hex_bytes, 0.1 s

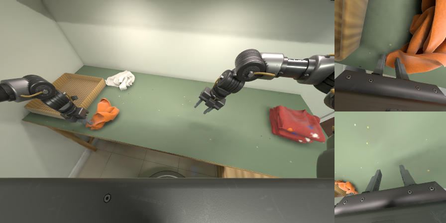R 183 485 365, -31 95 8, 83 31 -47, 50. L -481 585 335, 11 99 0, 99 -11 -4, 27. Base. Head 0 54. Camera 1383, 0 81 58, 100 0 0

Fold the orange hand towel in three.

8008008008008008008AD7FF8168007EE8067FED10800800800800800
